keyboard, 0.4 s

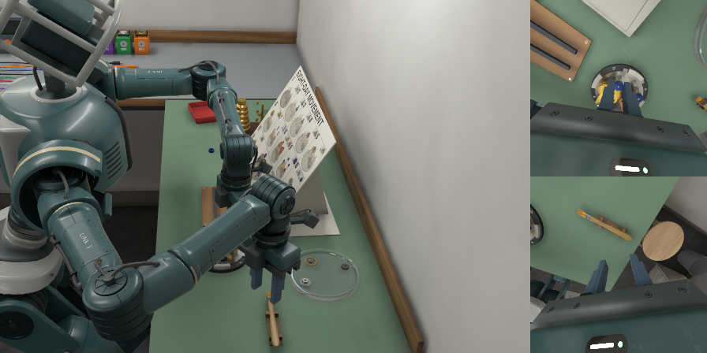R 43 793 833, 0 100 0, 70 0 -71, 40. L -24 878 1121, 0 100 0, 47 0 -89, 15. Base. Camera 935, 3 55 84, 100 -5 0

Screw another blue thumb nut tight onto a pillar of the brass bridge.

L> e51 x15
